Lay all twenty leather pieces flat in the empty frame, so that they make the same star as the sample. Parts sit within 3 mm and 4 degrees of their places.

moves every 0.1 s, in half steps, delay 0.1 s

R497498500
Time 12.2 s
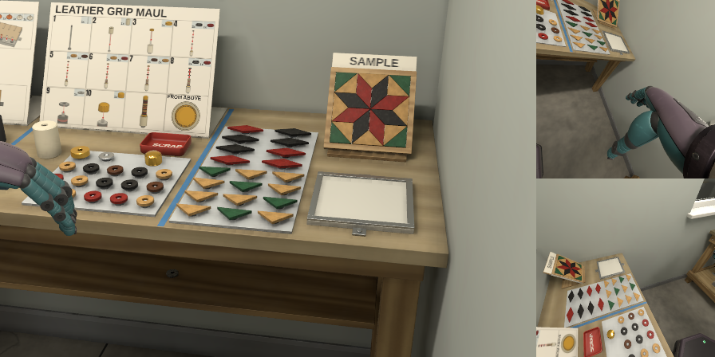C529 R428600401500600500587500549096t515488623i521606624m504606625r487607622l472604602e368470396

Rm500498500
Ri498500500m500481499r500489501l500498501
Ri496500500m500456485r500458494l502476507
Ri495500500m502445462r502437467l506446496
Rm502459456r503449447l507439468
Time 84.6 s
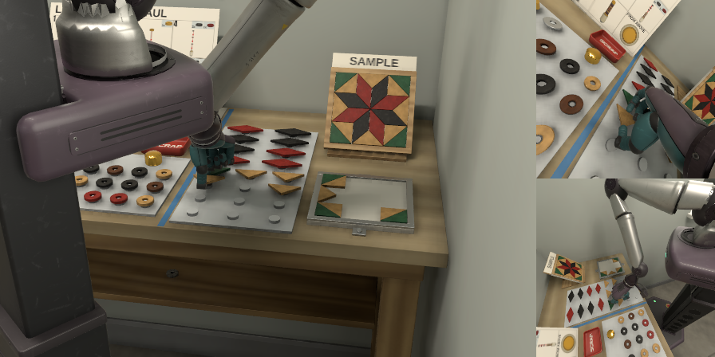C529 R470653530500600500513500599016t517524607i517568608m506543570r490540562l479539556e525534497

R556488474501568501500
R563496470501578499500
R564498469501582499500
R564498469501582499500e521538464
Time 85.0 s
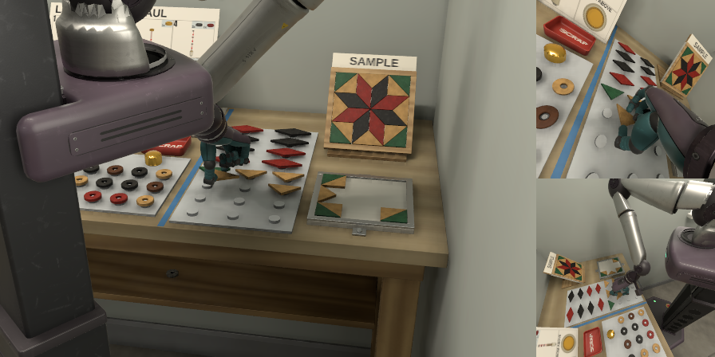C529 R479650527500600501547500588016t517524607i517568608m506543569r490541562l479539556e529536492

R566500467500582497500e519540462
R566500467499582499500e519536459
R566500470499582499500e516536459
R566500470499582499500
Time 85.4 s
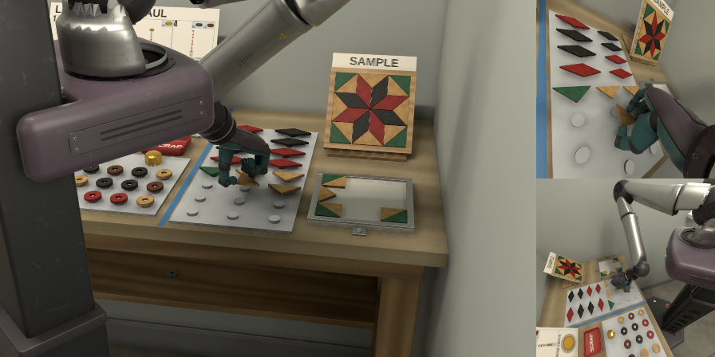C529 R490650522500600501583499556016t517524607i517568608m506543569r490541562l479539556e532542485

R566498470501582499500
R566498470501582499500
R566498470500582497500e514532451
R564500469499582499500
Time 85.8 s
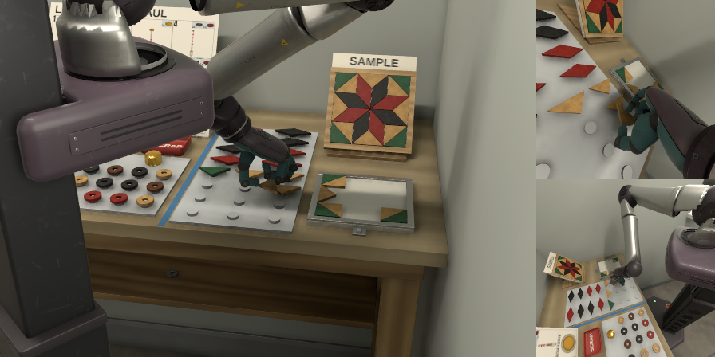C529 R501650517501600501599499511016t517524607i517568608m506543569r490541562l479539556e535546477

R564500469499582499500
R566500470500582500500
R566498470500584500500
R566498470500584500500e505528451
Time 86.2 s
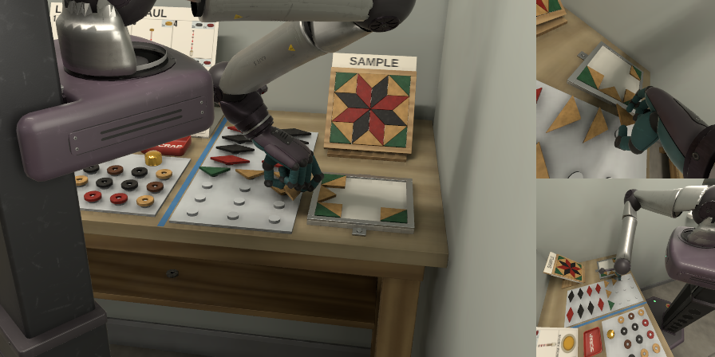C529 R513651512502600500593498463016t517524607i517568608m506543569r490541562l479539556e537551469

R566498470499582499500e504528455
R566500470499582499500e502530453
R566500470499582499500e504508466
R564500469500582500500e503494477
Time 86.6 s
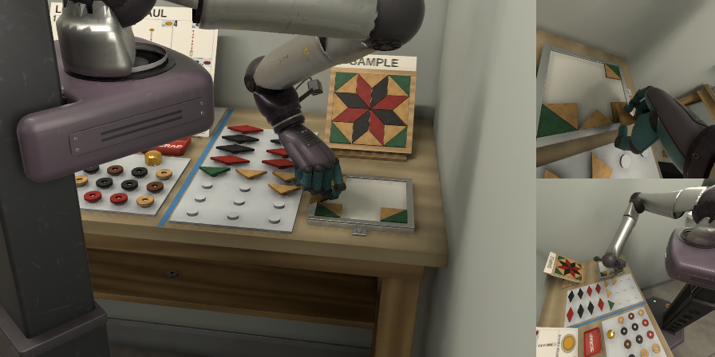C529 R524650507502600499564498423016t517524607i517568608m506543569r490541562l479539556e538556461

R566498470500580500500e502498479
R563502473500576500500
R554508476499570501500
R543512478499554501500
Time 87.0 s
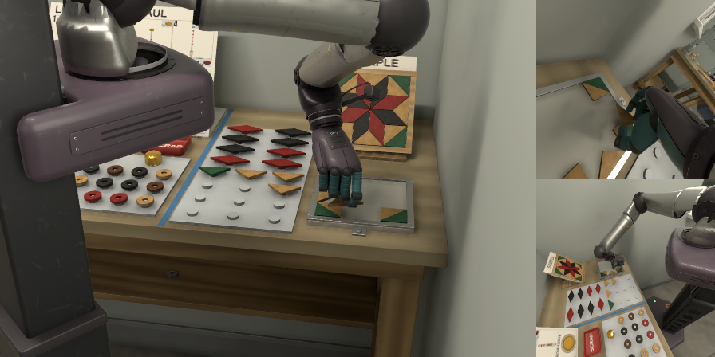C529 R535651503501600498522498402016t517524607i517568608m506543569r490541562l479539556e538556456

R529512486500538500500
R516508490
R507502496501510499500
hold
